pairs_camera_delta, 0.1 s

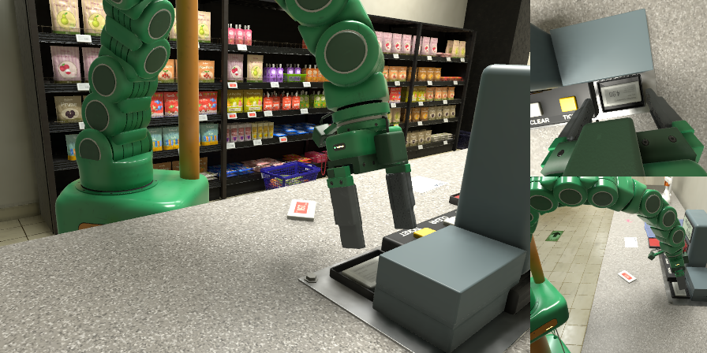R 143 65 504, 17 99 1, -79 14 -60, 94. Camera 266, 4 -96 -28

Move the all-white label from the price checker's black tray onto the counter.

position x=+6 y=+19 z=-7 rotation rx=+0.0 ry=+0.1 rz=+0.0
